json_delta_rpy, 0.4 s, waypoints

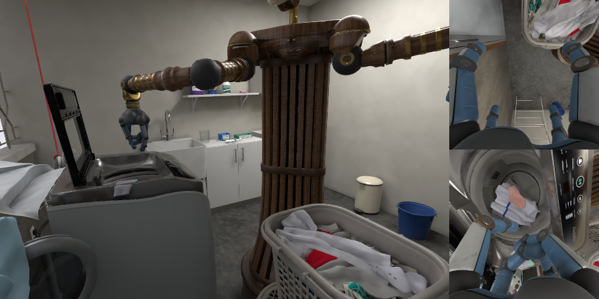R 446 -660 1114, 1 -1 -100, 32 95 -1, 45, tips 0 -30 175, -16 0 150, 0 35 179, 25 0 113. L 590 523 1310, 0 0 -100, 0 -100 0, 195, tips 0 110 179, 110 0 179, 0 -110 179, -110 0 179. Camera 1308 103 1328, -91 -35 -22, -35 94 -4

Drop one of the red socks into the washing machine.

{"right": {"position": {"x": 37.1, "y": 141.3, "z": 9.7}, "rotation": {"roll": 0.4, "pitch": 0.5, "yaw": 1.4}, "thumb": {"thumb_x": 0.0, "thumb_y": -0.1, "thumb_z": 0.0}, "index": {"index_x": -3.3, "index_y": 0.0, "index_z": -3.2}, "middle": {"middle_x": 0.0, "middle_y": 0.4, "middle_z": 0.5}, "ring": {"ring_x": 0.5, "ring_y": 0.0, "ring_z": 0.5}}, "left": {"position": {"x": 0.4, "y": 1.1, "z": -0.3}, "rotation": {"roll": 0.0, "pitch": -0.1, "yaw": 0.0}}}
